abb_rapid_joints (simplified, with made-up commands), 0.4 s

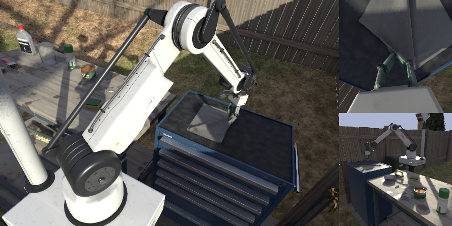R joints 22 45 127 0 90 17, 722 -282 1038, 0 0 -100, 62 78 0, 3. Torso joints 441. Base. Camera -201 -306 1669, 73 30 -61, 45 -89 11
MoveAbsJ [22.1,44.8,126.6,0.0,89.9,16.5], v10, fine, tool0;
g_MoveTo 3.0;
Set_torso [441.0];
Set_base [0.0,0.0,0.0];

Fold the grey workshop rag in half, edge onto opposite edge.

MoveAbsJ [14.8,45.3,122.6,-0.2,90.0,17.3], v300, fine, tool0;
g_MoveTo 5.3;
